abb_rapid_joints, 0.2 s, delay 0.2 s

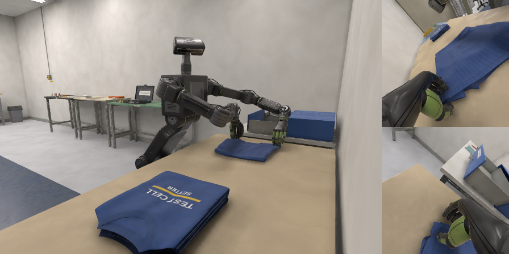R joints 65 -10 -93 94 58 -64 15, 254 224 830, -1 -12 -99, 0 99 -12, 37, tips 15 21 124, 21 73 125, 4 73 125, -12 72 122, -28 75 109. L joints 71 46 -86 62 -52 68 92, 524 241 829, -1 -12 -99, 0 99 -12, 36, tips 15 -21 124, 21 -72 125, 4 -72 126, -13 -73 121, -27 -75 109. Torso joints 404. Base. Camera 779 -1131 1202, -53 82 -21, 84 54 0
T_ROB_R: MoveAbsJ [64.7,-9.6,-92.9,93.9,58.3,-63.7,14.8], vmax, fine, tool0;
T_ROB_R: g_MoveTo 36.8;
T_ROB_R: Set_thumb [15.3,21.0,124.1];
T_ROB_R: Set_index [21.0,72.9,124.8];
T_ROB_R: Set_middle [4.2,72.8,124.9];
T_ROB_R: Set_ring [-12.1,72.4,122.1];
T_ROB_R: Set_little [-27.8,74.9,109.2];
T_ROB_L: MoveAbsJ [71.0,45.6,-85.8,62.5,-51.7,68.3,92.3], vmax, fine, tool0;
T_ROB_L: g_MoveTo 36.3;
T_ROB_L: Set_thumb [14.9,-21.0,124.3];
T_ROB_L: Set_index [20.7,-72.4,125.4];
T_ROB_L: Set_middle [4.1,-72.1,125.6];
T_ROB_L: Set_ring [-12.5,-73.3,121.4];
T_ROB_L: Set_little [-27.1,-74.6,109.0];
Set_torso [404.5];
Set_base [0.0,0.0,0.0];

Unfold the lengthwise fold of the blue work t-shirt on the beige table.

T_ROB_R: MoveAbsJ [64.0,-9.5,-93.2,93.3,57.9,-63.3,14.4], vmax, fine, tool0;
T_ROB_R: Set_thumb [15.2,21.1,124.3];
T_ROB_R: Set_index [21.0,73.5,124.8];
T_ROB_R: Set_middle [4.1,72.7,124.8];
T_ROB_R: Set_ring [-12.1,72.4,122.0];
T_ROB_R: Set_little [-27.5,74.4,109.0];
T_ROB_L: MoveAbsJ [70.5,45.1,-85.8,61.7,-51.6,68.1,91.7], vmax, fine, tool0;
T_ROB_L: g_MoveTo 36.1;
T_ROB_L: Set_thumb [14.8,-21.1,124.3];
T_ROB_L: Set_index [20.6,-73.0,125.0];
T_ROB_L: Set_middle [4.1,-73.0,124.6];
T_ROB_L: Set_ring [-12.7,-72.7,121.7];
T_ROB_L: Set_little [-27.0,-74.7,108.9];
